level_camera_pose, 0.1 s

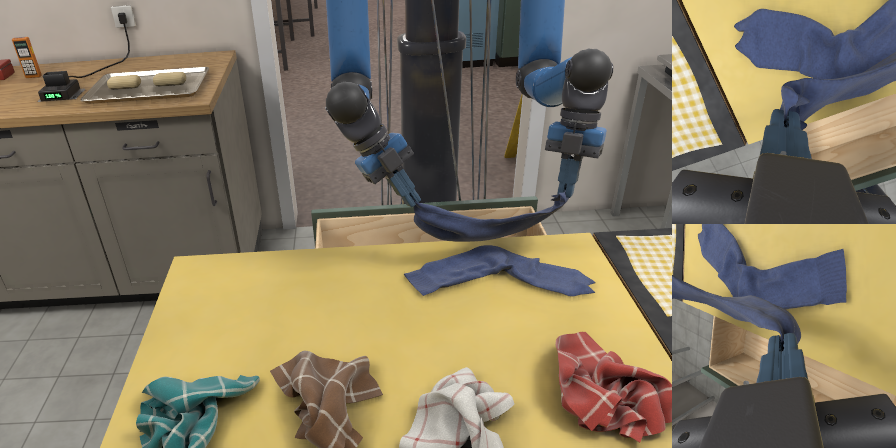R 102 599 1010, 51 85 -17, -82 41 -40, 3. L 399 601 1009, -12 97 -22, -86 0 50, 3. Base. Camera 1547, -4 54 84, 100 7 0
R526650503551585483418541460003 L600650502488597478414500550003 B500500500

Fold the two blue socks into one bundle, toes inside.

R525652505550585482418540459000 L600652504487597478414500551000
